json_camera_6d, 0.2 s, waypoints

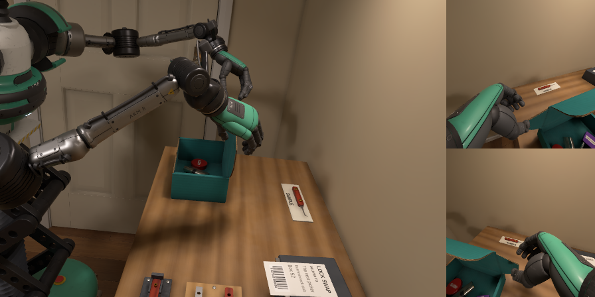R 28 -26 801, -9 51 85, 99 10 5, 30, tips 15 24 124, 21 69 125, 4 70 126, -13 70 122, -28 72 109. L 32 -164 1097, -10 99 -13, -99 -10 -5, 30, tips 15 -24 124, 21 -69 126, 4 -70 125, -12 -70 122, -27 -72 110. Base. Camera 532, 12 -89 -43
{"right": {"position": [0.028, -0.026, 0.801], "rotation": [0.063, -0.853, 0.517, 0.994, 0.102, 0.048], "gripper": 0.030, "thumb": [0.015, 0.024, 0.124], "index": [0.021, 0.069, 0.125], "middle": [0.004, 0.070, 0.126], "ring": [-0.013, 0.070, 0.122], "little": [-0.028, 0.072, 0.109]}, "left": {"position": [0.032, -0.164, 1.097], "rotation": [0.063, -0.124, -0.990, -0.993, -0.104, -0.050], "gripper": 0.030, "thumb": [0.015, -0.024, 0.124], "index": [0.021, -0.069, 0.126], "middle": [0.004, -0.070, 0.125], "ring": [-0.012, -0.070, 0.122], "little": [-0.027, -0.072, 0.110]}, "base": [0.000, 0.000, 0.000]}

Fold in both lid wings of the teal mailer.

{"right": {"position": [0.029, -0.014, 0.821], "rotation": [0.041, -0.856, 0.516, 0.993, 0.091, 0.071], "gripper": 0.021, "thumb": [0.015, 0.029, 0.124], "index": [0.021, 0.064, 0.125], "middle": [0.004, 0.064, 0.126], "ring": [-0.013, 0.064, 0.122], "little": [-0.028, 0.067, 0.109]}, "left": {"position": [0.020, -0.159, 1.094], "rotation": [0.100, -0.121, -0.988, -0.992, -0.085, -0.090], "gripper": 0.021, "thumb": [0.015, -0.029, 0.124], "index": [0.021, -0.062, 0.126], "middle": [0.004, -0.065, 0.125], "ring": [-0.012, -0.064, 0.122], "little": [-0.027, -0.067, 0.110]}, "base": [0.000, 0.000, 0.000]}
